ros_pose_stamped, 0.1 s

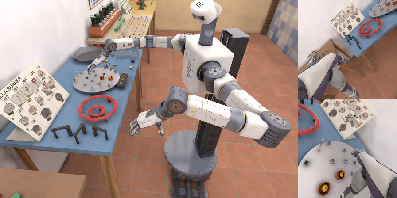R 674 -342 84, 0 0 -100, 96 27 0, 96, tips 15 -36 106, 21 130 107, 4 130 108, -13 130 105, -30 122 87. L 420 410 223, 0 0 -100, -94 34 0, 96, tips 15 12 123, 21 -106 124, 4 -106 125, -13 -107 122, -28 -104 102. Base. Camera 489 931 819, -11 -77 -63, -99 14 -1
right_pose: {position: {x: 0.6738, y: -0.3421, z: 0.0837}, orientation: {x: 0.605, y: 0.797, z: 0.000, w: 0.002}}
right_gripper: {position: 0.0960}
right_thumb: {thumb_x: 0.0146, thumb_y: -0.0364, thumb_z: 0.1059}
right_index: {index_x: 0.0206, index_y: 0.1297, index_z: 0.1070}
right_middle: {middle_x: 0.0039, middle_y: 0.1297, middle_z: 0.1083}
right_ring: {ring_x: -0.0127, ring_y: 0.1299, ring_z: 0.1052}
right_little: {little_x: -0.0304, little_y: 0.1217, little_z: 0.0872}
left_pose: {position: {x: 0.4204, y: 0.4098, z: 0.2225}, orientation: {x: -0.574, y: 0.819, z: -0.001, w: 0.000}}
left_gripper: {position: 0.0960}
left_thumb: {thumb_x: 0.0151, thumb_y: 0.0120, thumb_z: 0.1231}
left_index: {index_x: 0.0211, index_y: -0.1057, index_z: 0.1242}
left_middle: {middle_x: 0.0040, middle_y: -0.1062, middle_z: 0.1253}
left_ring: {ring_x: -0.0125, ring_y: -0.1069, ring_z: 0.1215}
left_little: {little_x: -0.0281, little_y: -0.1044, little_z: 0.1022}
base: {forward: 0.0000, left: 0.0000, turn_left: 0.000}

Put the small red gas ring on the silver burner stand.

right_pose: {position: {x: 0.6739, y: -0.3222, z: 0.0933}, orientation: {x: 0.610, y: 0.793, z: 0.002, w: -0.002}}
right_thumb: {thumb_x: 0.0155, thumb_y: -0.0245, thumb_z: 0.1159}
right_index: {index_x: 0.0206, index_y: 0.1173, index_z: 0.1174}
right_middle: {middle_x: 0.0039, middle_y: 0.1178, middle_z: 0.1187}
right_ring: {ring_x: -0.0128, ring_y: 0.1179, ring_z: 0.1152}
right_little: {little_x: -0.0280, little_y: 0.1131, little_z: 0.0959}
left_pose: {position: {x: 0.4202, y: 0.4097, z: 0.2225}, orientation: {x: -0.574, y: 0.819, z: -0.001, w: 0.000}}
